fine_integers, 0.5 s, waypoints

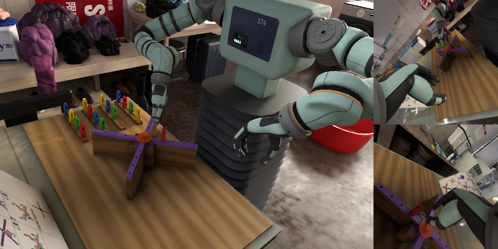R 385 -58 195, 5 0 -100, 72 69 4, 11, tips 14 23 103, 13 57 105, 6 38 55. L 416 337 341, 0 -1 -100, -34 94 -1, 31, tips 12 -18 104, 18 -61 105, 4 -62 105. Base. Camera 831 577 703, -56 -62 -55, -78 62 9
38527,-5791,19522,12238,28494,341,1119,1370,2328,10341,1278,5661,10492,561,3752,5482,41635,33720,34062,5395,-30897,119,3085,1206,-1774,10445,1810,-6079,10514,356,-6159,10499,0,0,0

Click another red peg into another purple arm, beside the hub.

48675,-21500,17978,18676,25080,95,1397,1339,2087,10344,1233,5809,10488,467,3725,6129,41649,33659,34063,5394,-30898,106,3083,1217,-1754,10446,1808,-6011,10509,358,-6165,10495,0,-2,-2
